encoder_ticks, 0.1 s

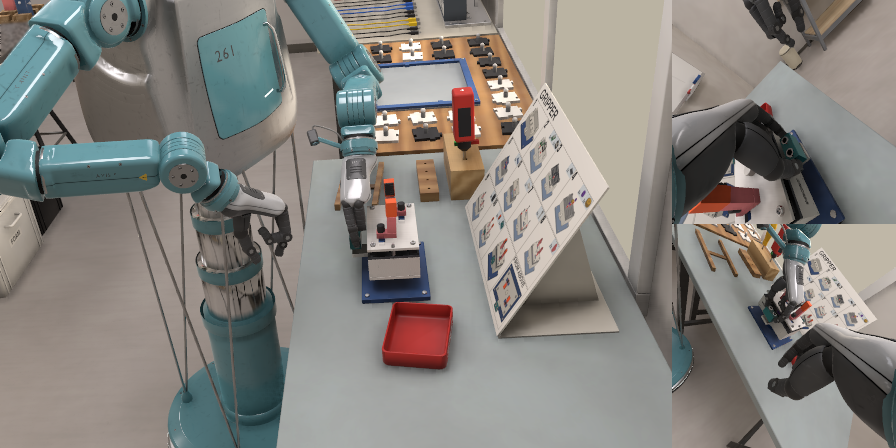R joints 3 69 -25 127 67 -48 -15, 329 -252 953, 0 0 -100, 58 82 0, 12, tips 15 28 124, 15 66 125, 6 44 74. L joints 32 12 -60 98 29 -65 2, 378 -59 892, 0 0 -100, -50 87 0, 23, tips 15 -20 124, 15 -73 125, 6 -44 66. Torso joints 412. Base. Camera 1004 -1034 1599, -49 71 -51, 85 52 -9
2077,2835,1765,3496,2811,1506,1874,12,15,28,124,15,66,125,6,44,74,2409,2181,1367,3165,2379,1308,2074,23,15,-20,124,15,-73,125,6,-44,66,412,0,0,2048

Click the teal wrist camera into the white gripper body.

2078,2835,1764,3496,2811,1505,1874,13,15,28,124,15,66,125,6,44,73,2408,2184,1373,3157,2393,1321,2068,9,15,-25,124,15,-68,125,6,-44,66,412,0,0,2048
